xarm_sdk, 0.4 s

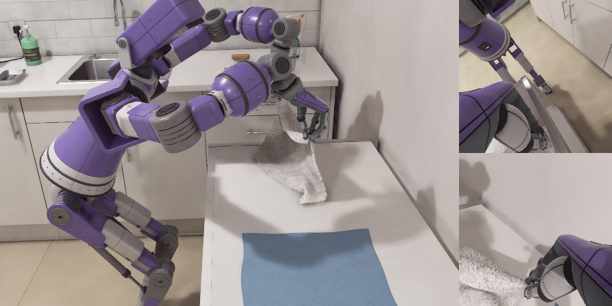R 593 -270 195, 0 -1 -100, 99 11 0, 0, tips 17 37 126, 23 51 126, 4 46 125, -13 47 122. L 544 105 180, 38 0 -93, 93 0 38, 2, tips 15 -32 126, 17 -49 125, 5 -48 126, -13 -47 122. Camera 375 -1399 712, 0 89 -45, 100 -2 -3
right.set_servo_cartesian([592.6, -269.5, 194.7, 179.9, 0.3, 96.1])
right.set_gripper_position(0)
right.move_thumb(17.0, 36.9, 126.0)
right.move_index(22.7, 50.7, 125.7)
right.move_middle(4.1, 46.3, 125.0)
right.move_ring(-12.7, 47.0, 122.0)
left.set_servo_cartesian([544.4, 104.6, 180.3, 158.0, 0.0, 90.1])
left.set_gripper_position(15)
left.move_thumb(15.4, -31.9, 125.8)
left.move_index(16.9, -49.0, 124.9)
left.move_middle(4.9, -48.3, 125.7)
left.move_ring(-12.9, -46.7, 121.6)

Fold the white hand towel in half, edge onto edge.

right.set_servo_cartesian([543.6, -279.3, 241.5, 179.9, 0.3, 94.3])
right.move_thumb(17.7, 62.8, 115.7)
right.move_index(19.5, 35.6, 119.9)
right.move_middle(4.7, 41.3, 122.2)
right.move_ring(-12.7, 47.7, 121.9)
left.set_servo_cartesian([509.9, 104.2, 233.3, 158.5, 0.0, 90.0])
left.set_gripper_position(0)
left.move_thumb(17.1, -58.5, 115.9)
left.move_index(19.8, -35.0, 118.9)
left.move_middle(5.1, -40.9, 121.6)
left.move_ring(-12.8, -46.5, 121.6)
